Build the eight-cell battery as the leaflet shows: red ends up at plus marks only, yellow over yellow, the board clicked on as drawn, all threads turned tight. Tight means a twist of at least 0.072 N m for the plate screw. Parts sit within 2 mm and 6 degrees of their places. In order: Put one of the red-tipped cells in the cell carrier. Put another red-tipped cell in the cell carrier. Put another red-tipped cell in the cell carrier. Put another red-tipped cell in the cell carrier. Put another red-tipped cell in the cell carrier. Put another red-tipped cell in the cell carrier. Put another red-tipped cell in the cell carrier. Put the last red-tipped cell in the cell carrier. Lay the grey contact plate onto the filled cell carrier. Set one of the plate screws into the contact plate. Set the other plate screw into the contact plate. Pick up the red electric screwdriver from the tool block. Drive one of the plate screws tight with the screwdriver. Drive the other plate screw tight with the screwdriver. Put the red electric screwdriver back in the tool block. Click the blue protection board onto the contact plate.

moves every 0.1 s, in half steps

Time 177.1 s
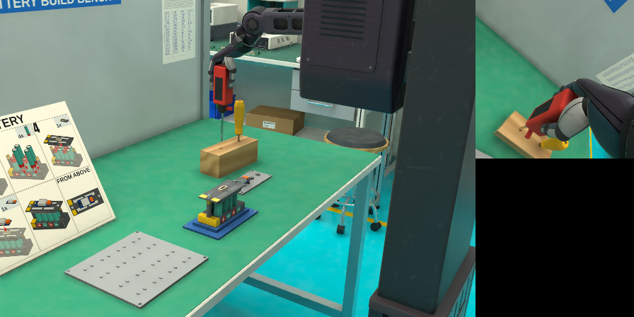C521 R493585613500600501418500557035t512516605i520564606m503564605r489564602l477559592e573534570

R514496408500478500500
R515496393500476500500t505545477m501484495
R517496387498474499500
R517496386498474499500
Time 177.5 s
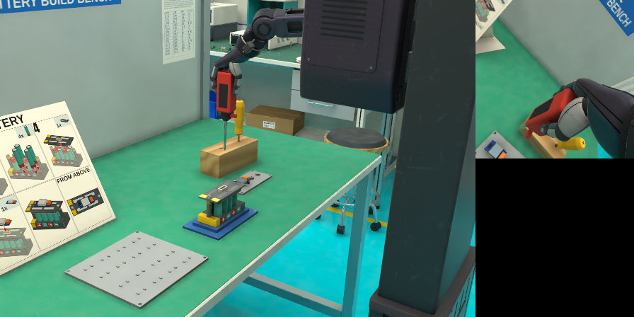C521 R497584593500600501410500543035t512516605i520564605m504564605r489564603l477559592e583532569

R517496387498474499500
R517498387498474499500
R517498387499474497500
R515498387499474497500
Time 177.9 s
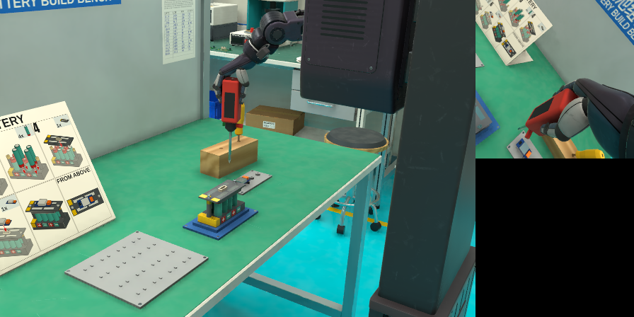C521 R500584570501600501403500525035t512516605i520563605m505564605r489564602l477559592e589530568

R515498399498476499500t506546477r501492498e509492499
R512498415498480499500
R508496437498486499500
R503498459500490500500
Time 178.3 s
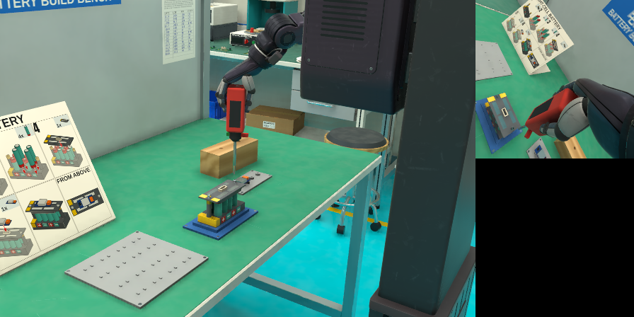C521 R503584553501600500401501511035t513516605i520564605m505564605r490564602l477559592e590530568

R501498477
hold
R499498497498500499500
hold
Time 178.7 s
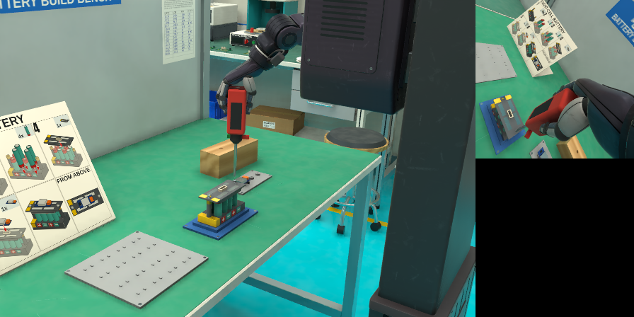C521 R503584550501600500400501509035t513516605i520564605m505564605r490564602l477559592e589530568

hold
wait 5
R501500498
hold
R500502500
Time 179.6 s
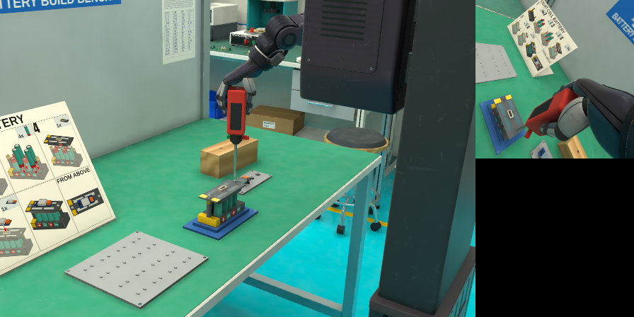C521 R503585550501600500400501509035t513516605i520564605m505564605r490564602l477559592e589531568

R500504500
R500506500
R501506498t506546476i497471489r502492498
R499504497
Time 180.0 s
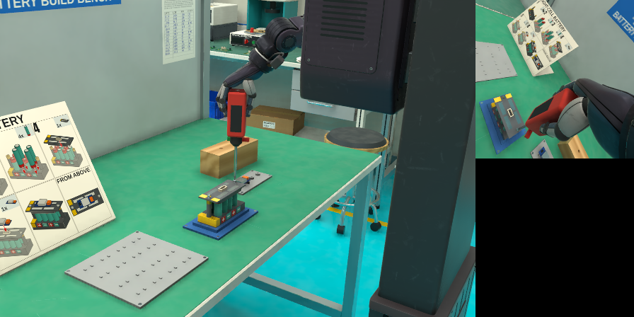C521 R503586551501600500400501509035t514516605i520564605m505564605r490564602l477559592e590531567

R499502497
R499500497r500493499
hold
hold
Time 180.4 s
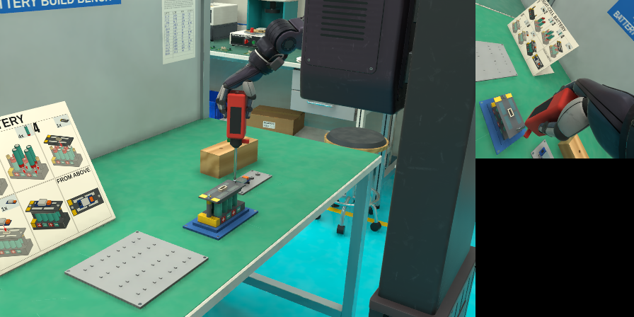C521 R503587551501600500400501509035t516516605i519564605m505564605r491563602l477559592e589531567

R499500497
R499506497
R501510498
R501510498
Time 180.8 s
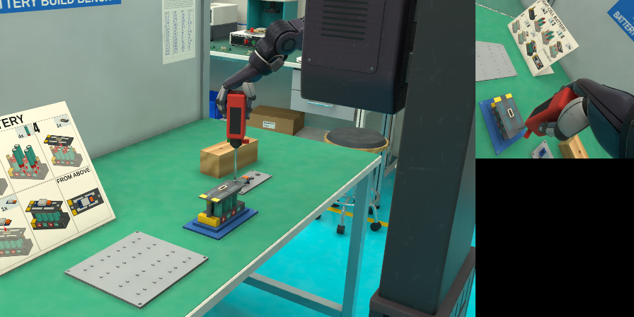C521 R503587551501600500400501509035t516516605i519564605m505564605r491563602l477559592e589532567

R501512498
R501510498501502498500
hold
R500512500t502546476
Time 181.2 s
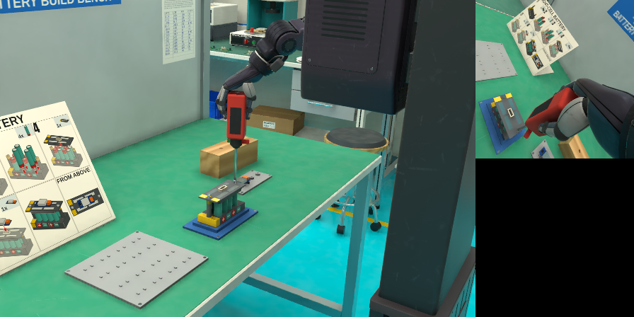C521 R503587551501600500400501510035t516516605i519563605m504563605r491563602l477559592e589532567

hold
hold
R500510500
hold
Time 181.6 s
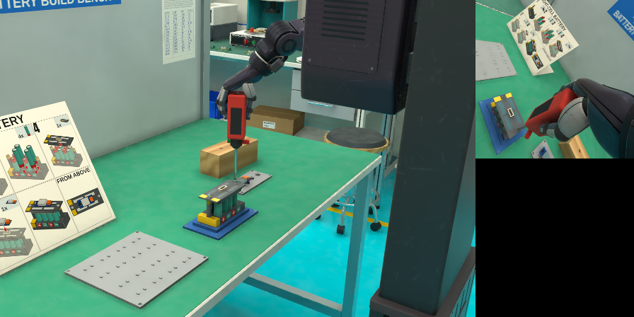C521 R503588551501600500400501510035t514515604i519563605m505563605r490563602l477559592e589532567

R500510500500502500500
R501510498
hold
hold
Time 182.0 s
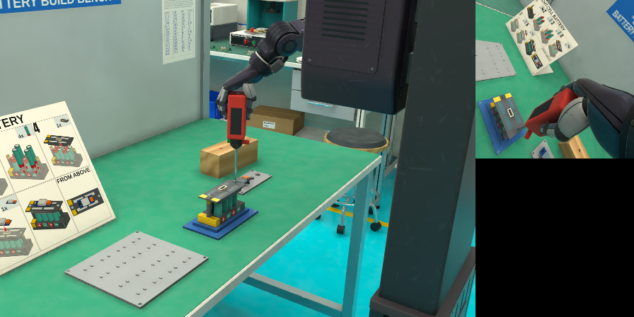C521 R503588551500600501401500511035t513515604i519563605m505563605r490563602l477559592e589532567

hold
R500512500
R500512500499502497500
hold
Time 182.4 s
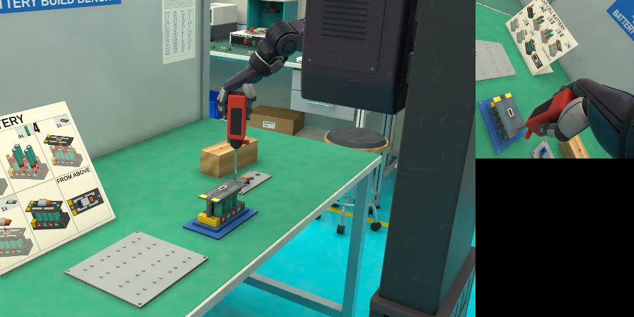C521 R503588551501600500401501511035t513515604i519563605m505563605r490563602l477559592e589532567

hold
hold
R501510498
R501510498500502500500
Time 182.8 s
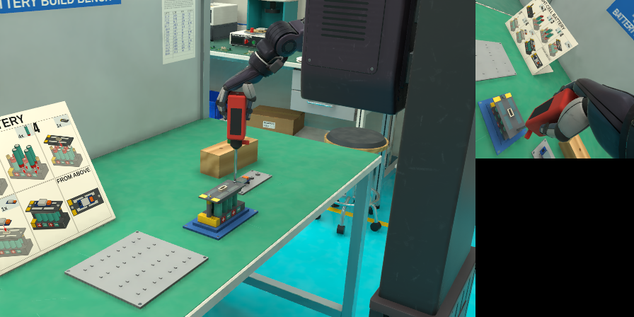C521 R503588551501600500401501511035t513515604i519563605m505563605r490563602l477559592e589532567

hold
hold
R500512500
hold
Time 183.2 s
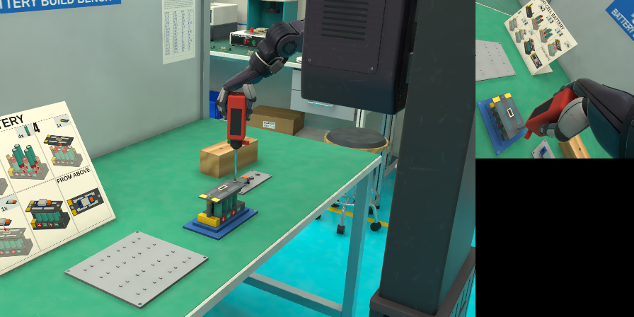C521 R503588551500600500401500512035t513515604i519563605m505563605r490563602l477559592e589532567

hold
R501510498501502498500
hold
hold
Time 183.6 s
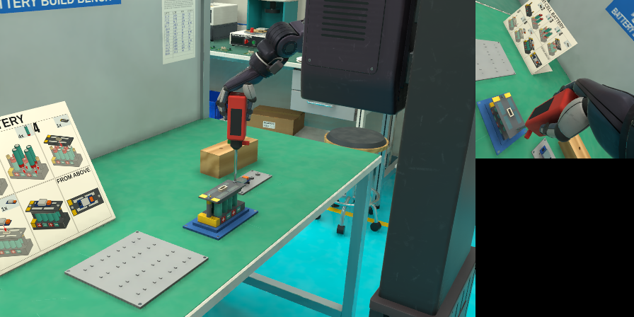C521 R503588551501600501401500513035t513515604i519563605m505563605r490563602l477559592e589532567

R498510499t506547476i497472490r501493498
hold
R501512498
R501510498i504475493m501486496r501495499
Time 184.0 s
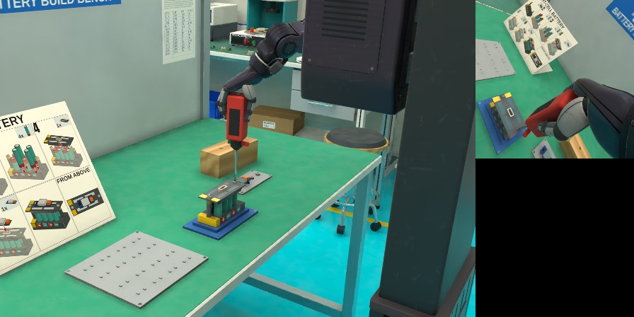C521 R503589551501600501401501513034t518516604i512563605m502562604r491560601l477559592e589533567

R500510500500502500500t500546477
Rt499546476i504474492r501497500
Rt498546477i502472491
hold
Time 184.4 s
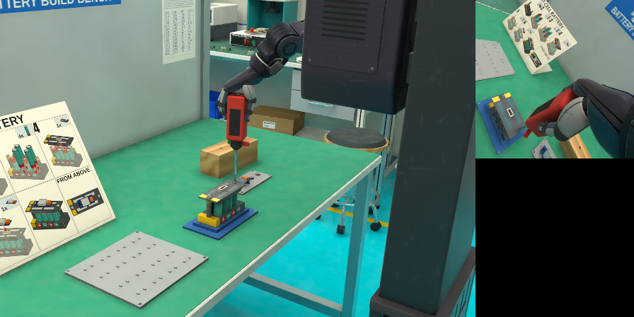C521 R503589551500600501401500513035t514516604i514564605m503563605r491563602l477559592e589533567

R498512499499502497500
hold
R500510500
R497498501500500500500
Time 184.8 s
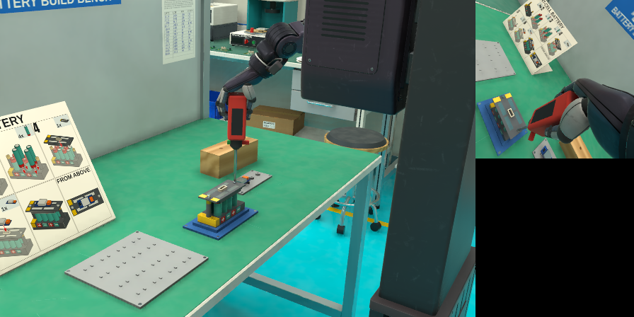C521 R503589550500600500401500513035t503516603i516562605m504565605r492567603l477559592e589533567

Rt514546478i501475492m500484495r499492498
R497500501
Rt520546478r498491498
hold
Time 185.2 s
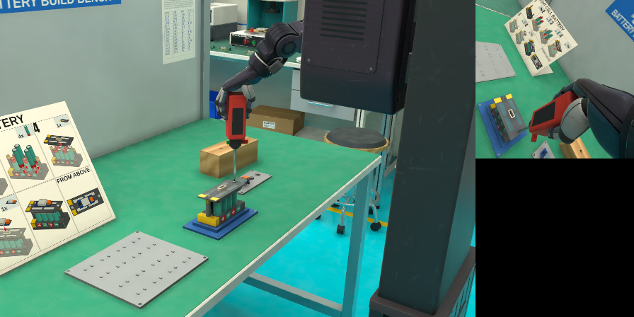C521 R502588550500600499401500512034t500516603i517561605m505565605r492570602l477559592e589532567

Rt523546477m499483494
R500500500501500496500
R500500500501494498500t523547476m499482494r499490499
R500498500501486498500
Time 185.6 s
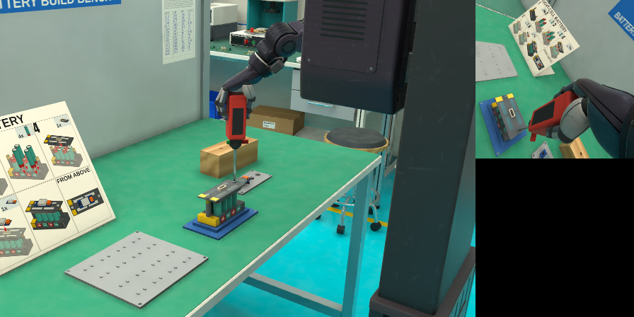C521 R503588551500600500400500507035t503516603i517561605m505565605r491568602l477559592e589532567

R501496498501478498500t523547475
R501494498501472498500
R499494496500472500500
R499492496500472500500
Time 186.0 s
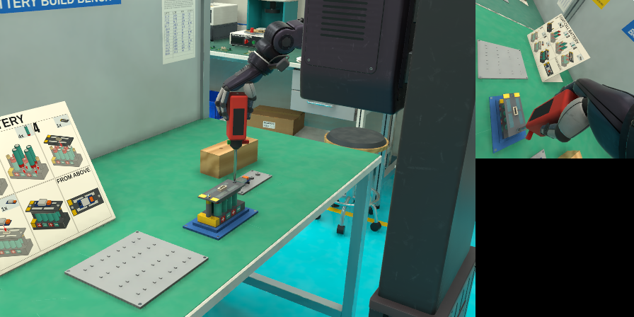C521 R503588551501600500401501485036t513515604i517562605m505564605r490565602l477559592e589531567

R499494496501472498500t515548474i499474491m499485495r500493499
R499494497500472500500
R501494498500472500500t510547475r500494499
R501494498500472500500
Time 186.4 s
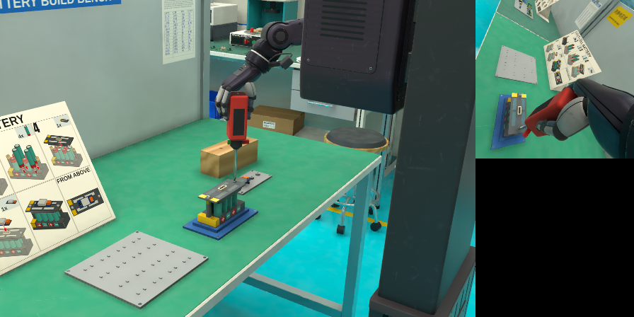C521 R503588550501600500407501463034t521516604i514564605m503562605r490561602l477559592e588530568

R501494498500472500500t504546476r500495499
R501496498500476500500
R501496496500482500500t499545477i503472491r500496500
R501494496500490500500
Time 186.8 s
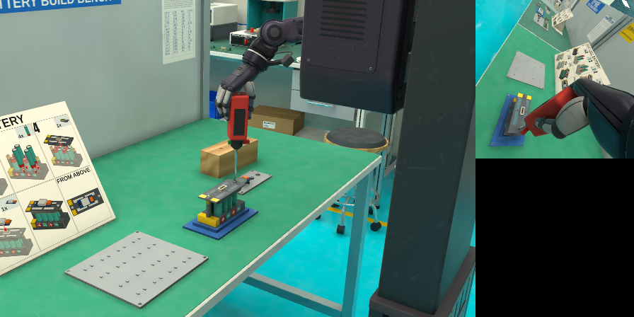C521 R503588551501600500415500448032t525517604i514564605m503561604r489558602l477559592e586531568

Rt495544477i503471490
R501496496501500498500i503471490r500497500
Rt494544477
Rt493544477r501496499
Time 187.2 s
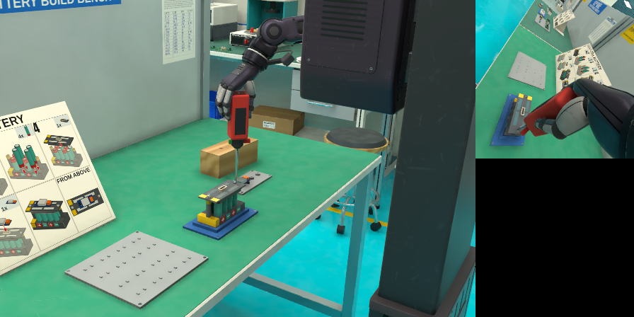C521 R503587550501600500415501447033t523517604i517564605m503561604r489558602l477559592e586531568

hold
R499494496t494545477
R497492491500504500500
R488488479502512501500
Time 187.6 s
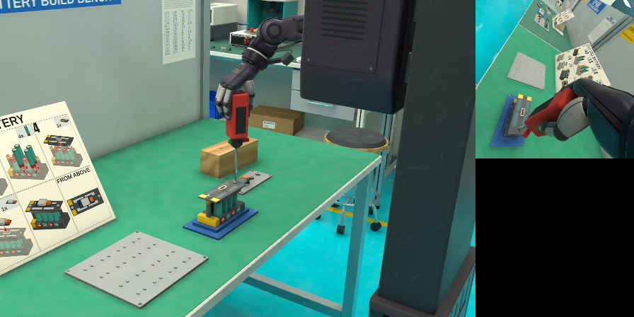C521 R503587550501600500414501449035t517516604i518564605m503563605r490561603l477559592e586531568

R475488460502520501500
R462488437500532500500t498546477r501492498
R454490423500540500500
R452492423502544501500
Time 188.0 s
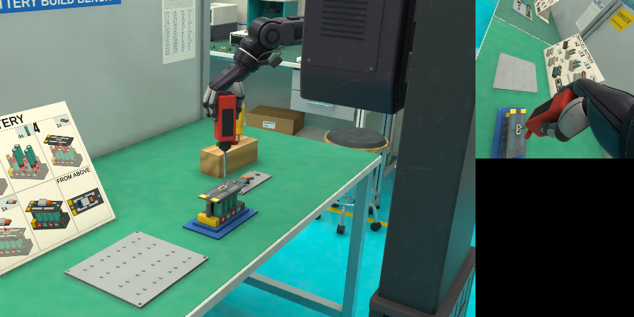C521 R495585537502600500404502471035t512515604i518563605m504564605r489563603l477559592e580535569

R456494430502540501500
R469494449499530502500i499473491r501491498
R482496466499520502500e466518495
R493498483
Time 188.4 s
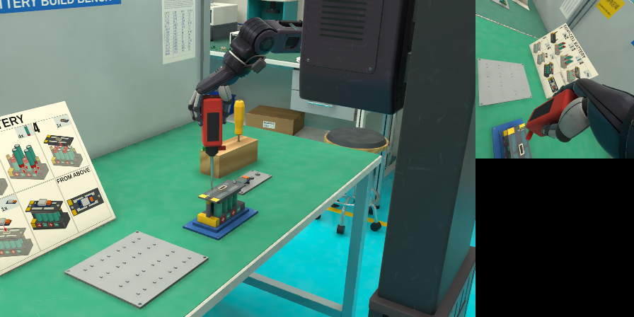C521 R489585528501600501401501490035t509515604i520562605m504564605r490564603l477559592e569542568

hold
Rt507546477i497474491m500484495r501491498
hold
R499496497
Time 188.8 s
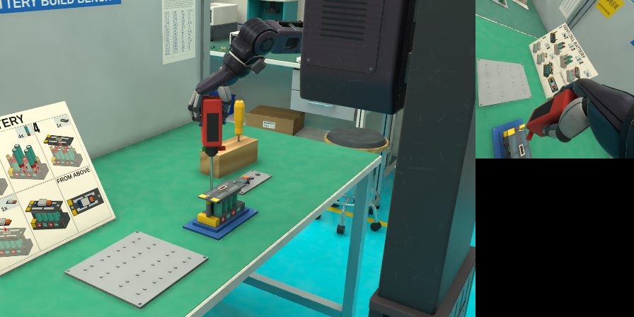C521 R489585528501600500401501490035t509515604i518563605m504564605r490565603l477559592e568542568

R499498497
R499500497
R499502496t508546477
R497504495501500503500
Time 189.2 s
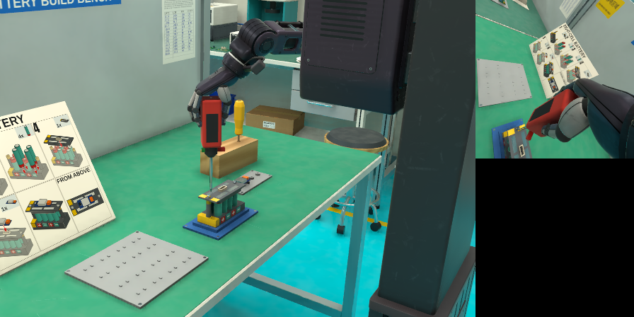C521 R489585528501600500401501490035t511515604i518563605m504564605r490564603l477559592e568543567

R497504495
R497506495
R499504496
R501504498
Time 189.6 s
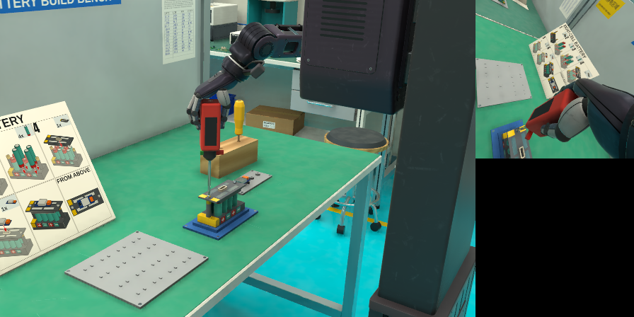C521 R489587527500600501401500490035t512515604i518563605m504564605r490564603l477559592e568544567

hold
hold
hold
R499498496t507546477
R499504496500502500500
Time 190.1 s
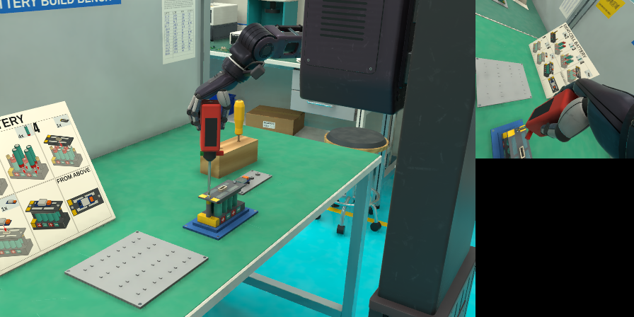C521 R489587528500600501401500490035t512515604i518563605m504564605r490564603l477559592e568544567

R501510496
R501512498
R501514498
R500512500
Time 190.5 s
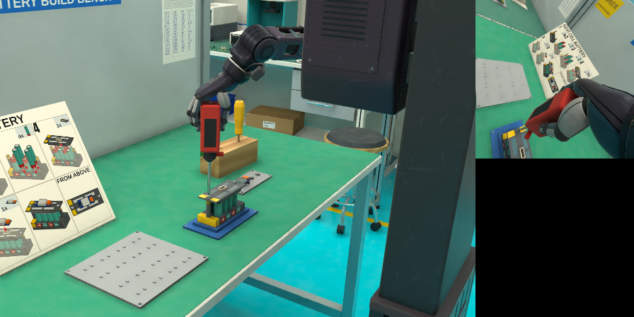C521 R489588527499600501400499490035t514515605i518563605m504563605r490563602l477559592e568545567

hold
hold
hold
R501510498500502500500
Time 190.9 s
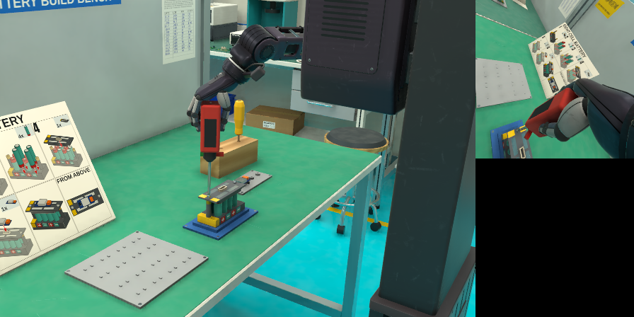C521 R489588527499600501400499490035t515515605i518563605m504563605r490563602l477559592e568545567

hold
hold
hold
R500510500501502498500
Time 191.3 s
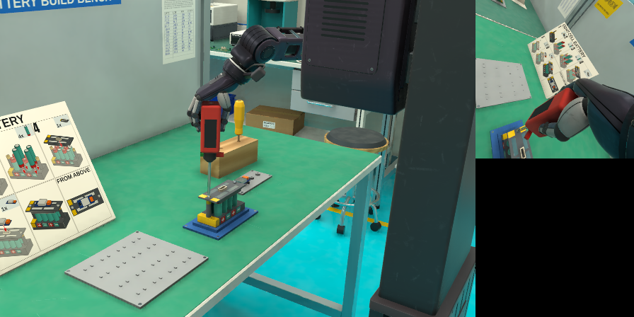C521 R489588527499600501400499491035t515515605i518563605m504563605r490563602l477559592e568545567

hold
hold
Rt503547477m500486496
R498512499
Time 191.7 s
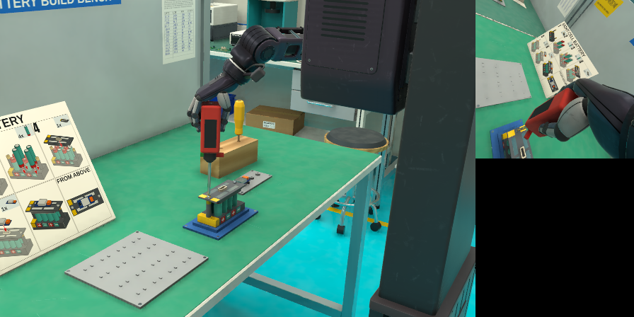C521 R489588527499600501400499492035t515515605i518563605m504563605r490563602l477559592e568545567

hold
R501510498499502497500
hold
hold
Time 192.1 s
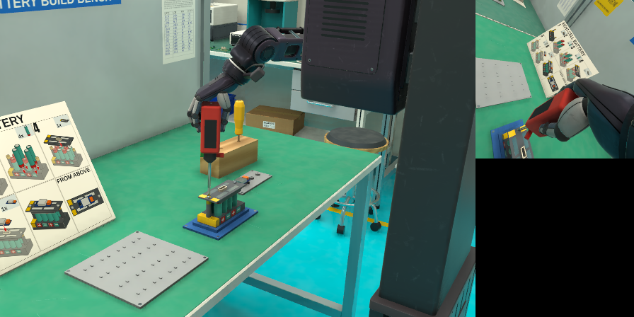C521 R489588527499600501400499493035t514515605i518563605m504563605r490563602l477559592e568545566

hold
R500510500
R500510500500502500500
hold
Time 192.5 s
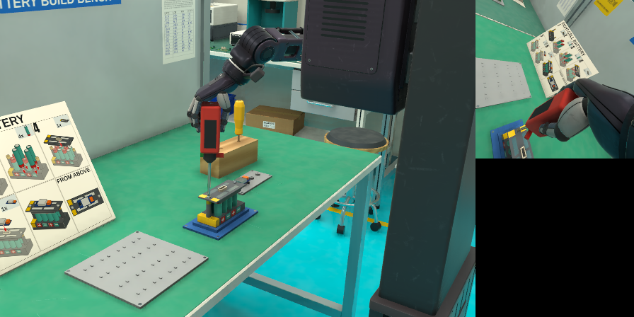C521 R489588527499600501400499493035t514515605i518563605m504563605r490563602l477559592e568545566

R501512498
hold
hold
hold
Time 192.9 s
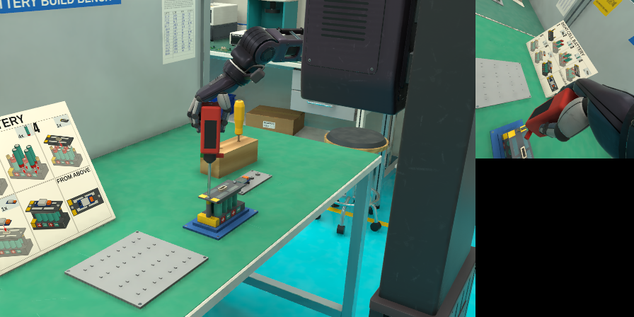C521 R489589527499600501400499493035t514515605i518563605m504563605r490563602l477559592e568545566

hold
R500510500501502498500
hold
R499510497
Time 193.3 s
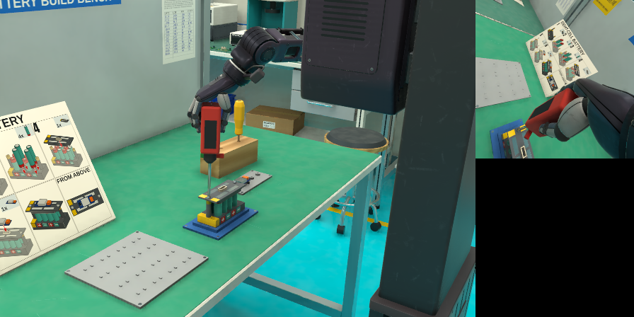C521 R489589527499600501400499494035t514515605i518563605m504563605r490563602l477559592e568546566

hold
hold
R500512500498502499500
hold
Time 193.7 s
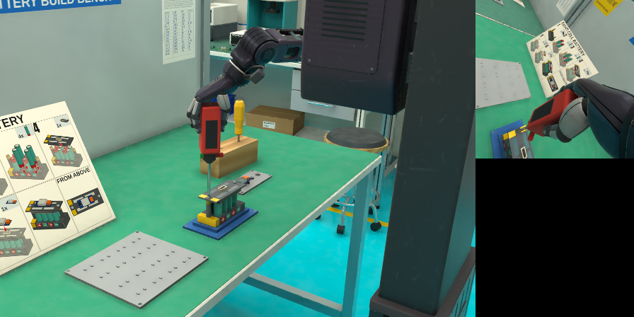C521 R489589527499600501400499493035t506516604i519562605m505565605r490566603l477559592e568546566

R497498501501500498500m499483495r501491498
R497498501503500499500t515545478
Rt518545478r500490498
Rt522545478r499490498
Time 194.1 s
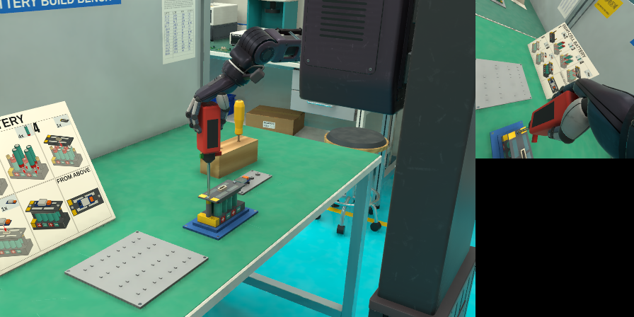C521 R488589527498600501400498491034t500517603i520560605m506566605r492569602l477559592e568545566

Rt523546477m498482494
R502500501503504499500t524546477m498481494
R500498500501498498500t525546476
R500498500501490498500
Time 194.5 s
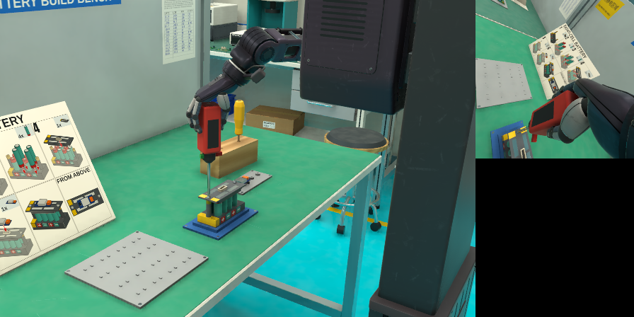C521 R489589527498600501401498490034t501516603i520560605m506566605r491569602l477559592e569545566

R500496500502482501500
R503494499502476501500
R503492499500472500500
R501490498500472500500
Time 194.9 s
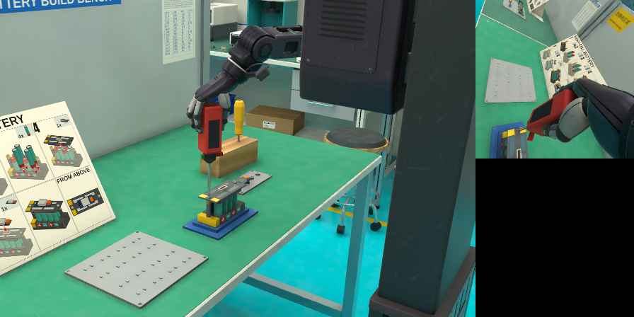C521 R489588527498600501405499470035t510515604i520562605m506565605r490566602l477559592e569542568

R501492496500472500500t516548474i497474490m498483494r499493499
R501492496500472500500
R501492496500472500500
R501492496500470500500t511547475r501494499
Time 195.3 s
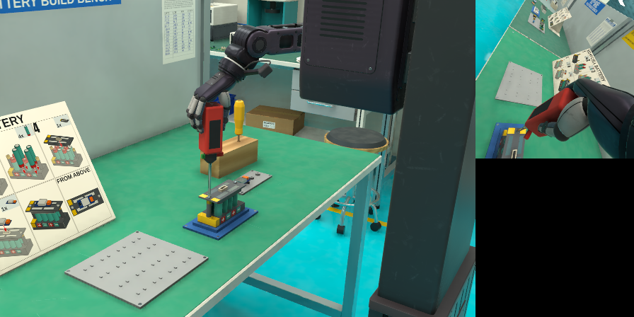C521 R489588527499600501412499452035t516515605i516563605m504564605r489562602l477559592e569540568

R503492497500470500500
R503492497500474500500t505546475m500486495
R501492496500480500500
R501494496500486500500t499545476r500497500
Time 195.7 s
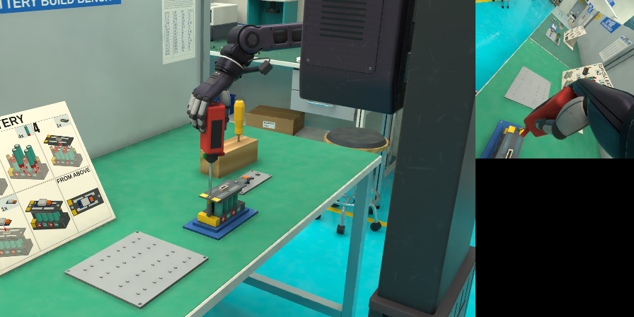C521 R490588527499600500426499433033t524516604i515563605m502561605r490559601l477559592e567539569

R501494496500494500500
Rt496545477i502471490m501488496
Rr501497500
Rt495545477r501496499
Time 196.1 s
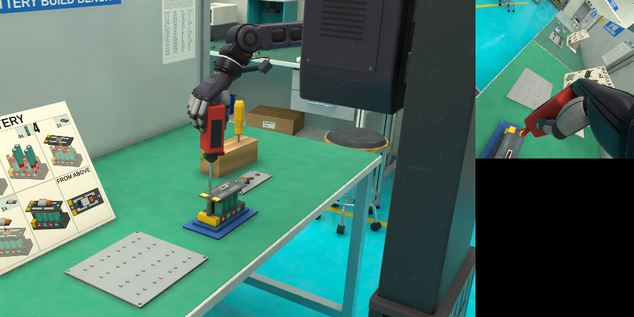C521 R490588527499600500428499431033t523517604i513563605m502561604r489558602l477559592e567539569

hold
R501494498500496500500t495545477r501496499
R501496498500490500500t494545477
R501498498500482500500
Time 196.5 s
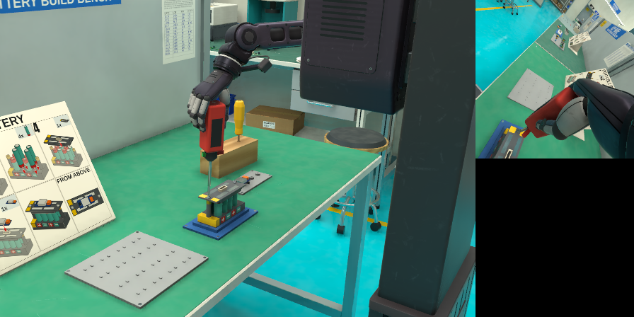C521 R490588527499600500431499427033t521516604i512563605m502561605r489558602l477559592e566538569

R501498498500476500500t493545477
R501498498500476500500
R501498498500482500500t494545477
R501498496502488501500
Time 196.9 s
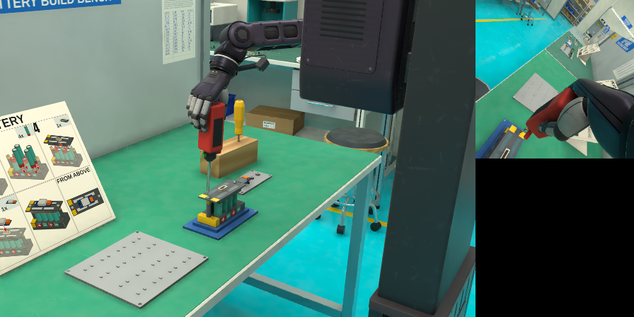C521 R490588528499600499443499418034t516516604i512563605m501562605r489561602l477559592e564539569

Rt496546477r501494499
hold
hold
R501494498
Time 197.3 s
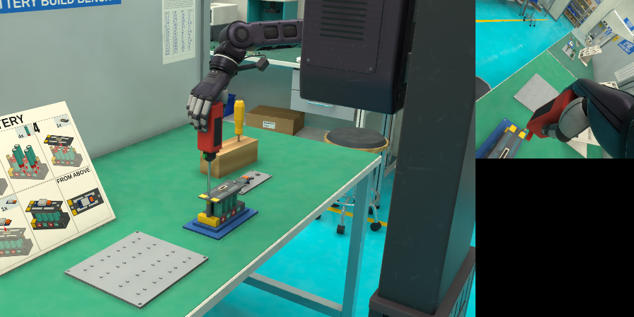C521 R490588527499600500444499417035t510515604i512563605m502563605r489563603l477559592e564539569

R501490503500502500500
R502486513500510500500
R501486528500518500500
R502488549500532500500
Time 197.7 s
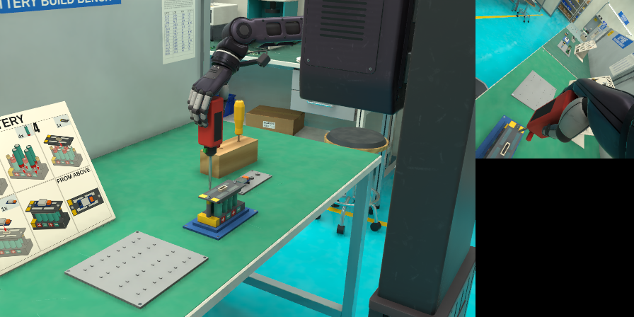C521 R490586531499600500439499421035t509515604i513563605m502563605r489564603l477559592e566538569

R502490568500544500500e542476506
R505492586500552500500
R504494594500558500500
R504496601502562501500
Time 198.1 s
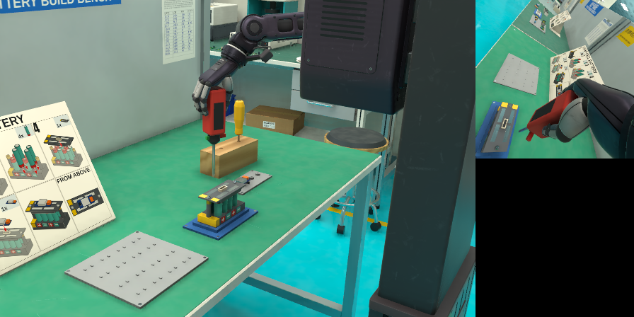C521 R491585548499600500415499447035t509515604i513563605m502564605r489564603l477559592e575533570

R504496601502562501500
R504498601502562501500
R504498601502562501500
R502496600500560500500
